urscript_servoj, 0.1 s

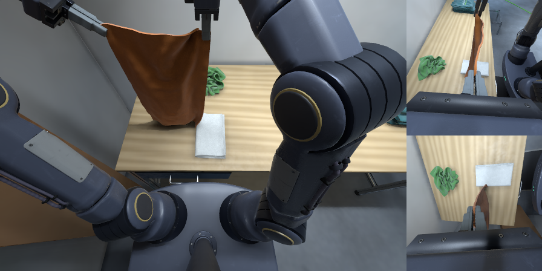R joints -61 35 -39 45 -3 103 -65, 461 -5 1283, 24 0 -97, -97 1 -24, 4. L joints 13 21 2 47 35 115 93, 462 256 1291, 0 -79 -61, -100 0 0, 3. Torso joints 499. Base. Head 0 60. Camera 39 2 1495, 49 0 -87, 0 -100 0
servoj([-1.0672, 0.6152, -0.6820, 0.7875, -0.0479, 1.7926, -1.1270]) # right
rq_move(245) # right
servoj([0.2289, 0.3623, 0.0298, 0.8204, 0.6059, 2.0052, 1.6147]) # left
rq_move(249) # left
set_torso([0.499])
set_base([0.000, 0.000, 0.0000])
set_head([0.0012, 1.0524])

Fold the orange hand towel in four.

servoj([-1.0885, 0.5809, -0.6874, 0.7436, -0.0600, 1.8886, -1.1303]) # right
rq_move(255) # right
servoj([0.2357, 0.2989, 0.0905, 0.8485, 0.6153, 2.0096, 1.6817]) # left
rq_move(254) # left
set_head([0.0013, 1.0495])
